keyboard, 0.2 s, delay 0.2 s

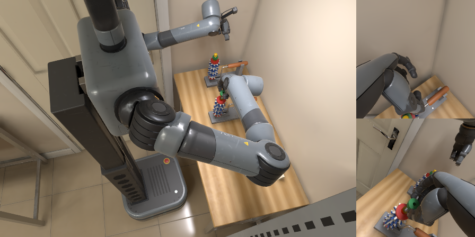R 190 885 626, -7 100 4, -28 -6 96, 21, tips 17 28 123, 25 67 125, 6 65 124, -13 42 57. L 227 829 920, 44 87 -22, -4 -23 -97, 17, tips 17 -23 108, 26 -69 109, 6 -44 75, -13 -40 66. Base. Camera 1129, -1 87 49, 100 2 0

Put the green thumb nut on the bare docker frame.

R> f6 x15
